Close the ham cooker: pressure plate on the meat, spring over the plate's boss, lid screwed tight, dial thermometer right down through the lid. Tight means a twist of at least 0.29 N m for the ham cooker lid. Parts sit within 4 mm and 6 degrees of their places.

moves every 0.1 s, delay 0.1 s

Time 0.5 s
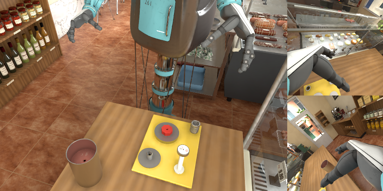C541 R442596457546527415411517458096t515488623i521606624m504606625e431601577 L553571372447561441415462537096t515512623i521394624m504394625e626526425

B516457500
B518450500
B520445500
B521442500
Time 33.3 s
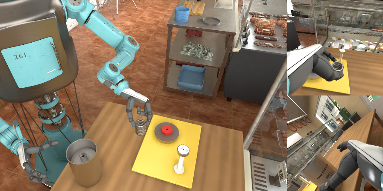C541 R420668355600504502502500400096t515477617i521616617m504617618e316657421 L497648379507570428400500490021t515478624i516429625m507455563e483628483

L452488477500511500500e490503476
L452489477500511501500e489502475
L452489476499511501500e488501474
L451491477500511500500e486500473
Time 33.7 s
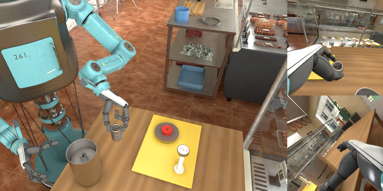C541 R420668355600504502502500400096t515477617i521616617m504617618e316657421 L473642368494569428400500508021t515478624i516429625m507455563e477629470

L453492477500510500500e485500473
L455493478500510500500e484500475
L462496482500509500500e485500480
L472499487500506500500e489500486
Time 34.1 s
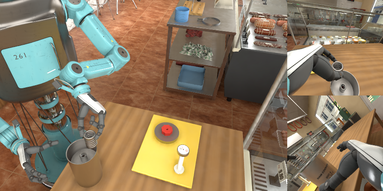C541 R420668355600504502502500400096t515477617i521616617m504617618e316657421 L454639359484569430402500522021t515478624i516429625m507455563e471629459

L483501492499504501500e493500492
L492501496
hold
hold
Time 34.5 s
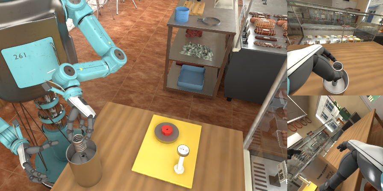C541 R420668355600504502502500400096t515477617i521616617m504617618e316657421 L449640357481569430403500526021t515478624i516429625m507455563e469629457

hold
L501507500501500499500
L501513499502500499500
L501517499
L500518499
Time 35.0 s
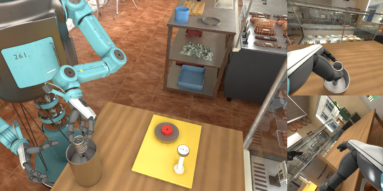C541 R420668355600504502502500400096t515477617i521616617m504617618e316657421 L450643356482570431403500526021t515478624i516429625m507455563e468631458

L500519500
L500520500
L500520501e499505505
L500518501e499504504
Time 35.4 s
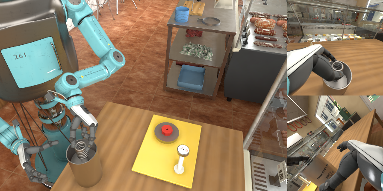C541 R420668355600504502502500400096t515477617i521616617m504617618e316657421 L450652356482570431403500526021t515478624i516429625m507455563e466633460

L500515500e498503503
L500511500
L500505500
hold
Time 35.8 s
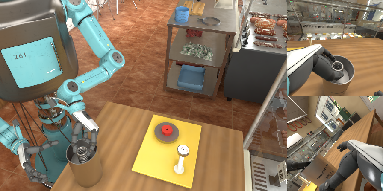C541 R420668355600504502502500400096t515477617i521616617m504617618e316657421 L450657356482570431403500526021t515478624i516429625m507455563e466634461

hold
Lt501493499i500507499
L500500500t499500500i499500500
L500499500t500501500i500499500
L500498500t500502500i501499500
L500491500t500502500i501498500
L501485500t500503500i500498500
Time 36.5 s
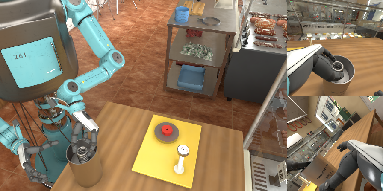C541 R420668355600504502502500400096t515477617i521616617m504617618e316657421 L450656357482570431403500526025t515481624i516427626m507455563e466634461

L504483502t500505500i499495500m500501504
L509484505t500504500i499495500m500502507
L519485510502501499500m500502508
L529487516505503497500m499500506e525486514
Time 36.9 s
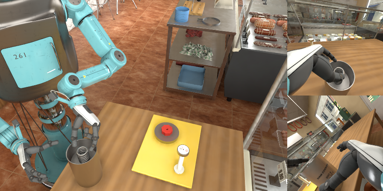C541 R420668355600504502502500400096t515477617i521616617m504617618e316657421 L453650358482570431403500526030t515485624i515422626m507457568e468633461

L539490523509505495500m499499504e532481521
L546493527511507494500m500499503e533478526
L550497528512508494500e531477530
L551502528513508494500m500500501e527477530
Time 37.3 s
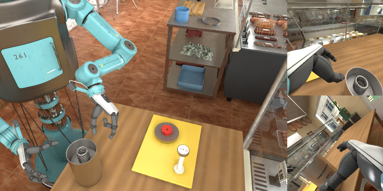C541 R420668355600504502502500400096t515477617i521616617m504617618e316657421 L473646370482582445406504535032t515485624i515421626m506456574e483623473

L551507528513508494500e522479530
L550511528512507493500e518481528
L549515528512507493500
L548518527513508493500
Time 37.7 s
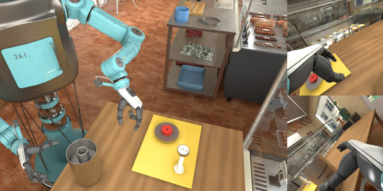C541 R420668355600504502502500400096t515477617i521616617m504617618e316657421 L491650381485591460411505545032t515485624i515421626m506456574e490617482

L547521526513508494500
L546524526513508494500
L544528526513508493500
L542530524512507493500
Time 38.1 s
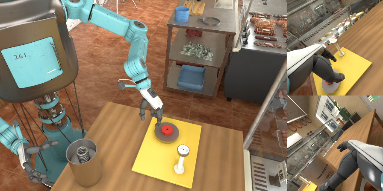C541 R420668355600504502502500400096t515477617i521616617m504617618e316657421 L514662395491598483418503557032t515485624i515421626m506456574e493611491

L537530521511506493500e501497501
L531528518510506494500
L523523513508505496500
L514519508505503497500
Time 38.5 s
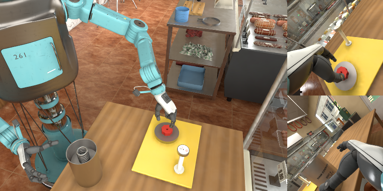C541 R420668355600504502502500400096t515477617i521616617m504617618e316657421 L528673403498600498424500564032t515485624i515421626m506456574e493611490

L507510504503502498500
L502504501
hold
hold
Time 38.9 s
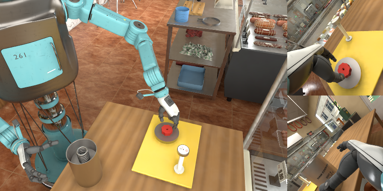C541 R420668355600504502502500400096t515477617i521616617m504617618e316657421 L529676404500600500425500566032t515485624i515421626m506456574e493612490

hold
Li500498500m500500501
Lt500506501i501492501m500499512
Lt500516501i504484501m499491532
Lt500520500i507477499m499462546
Lt500520498i506484499m501441538
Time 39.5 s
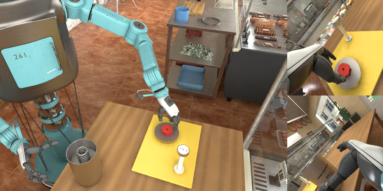C541 R420668355600504502502500400096t515477617i521616617m504617618e316657421 L529676404500600500425500566058t515499625i519405627m505447607e493612490

Lt500513498i505489498m501455520
Lm501473502
Lm501488499
hold
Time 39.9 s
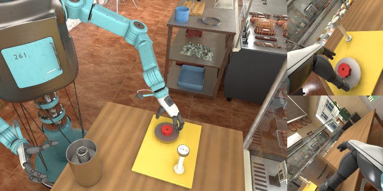C541 R420668355600504502502500400096t515477617i521616617m504617618e316657421 L529676404500600500425500566096t515512623i524396625m506398625e493612490

hold
hold
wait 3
Re497500496
hold
